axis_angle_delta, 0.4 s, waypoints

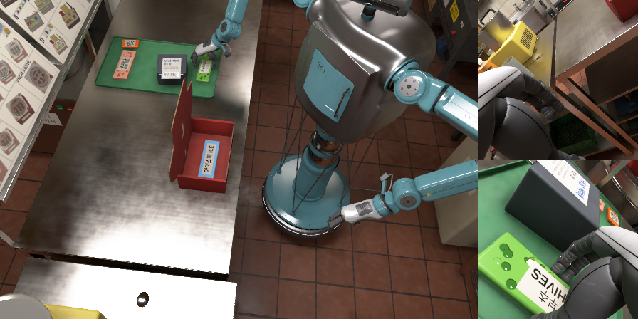R 312 -514 870, 0 0 -100, 77 -63 0, 53, tips 16 10 125, 21 78 125, 4 78 126. L 355 392 992, 13 -5 -99, -93 34 -14, 60, tips 15 -9 125, 21 -84 125, 4 -85 125. Base. Camera 934 610 2115, -33 -43 -84, -84 55 4

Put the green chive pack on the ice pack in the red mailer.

right position: 0.0 0.0 2.8; gripper: 3.6; thumb: 0.1 1.5 -0.1; index: -0.1 -1.0 -0.1; middle: 0.0 -0.6 -0.1
left gripper: 6.0; thumb: 0.0 0.0 0.0; index: 0.0 0.0 0.0; middle: 0.0 0.0 0.0
base: 0.0 0.0 0.0
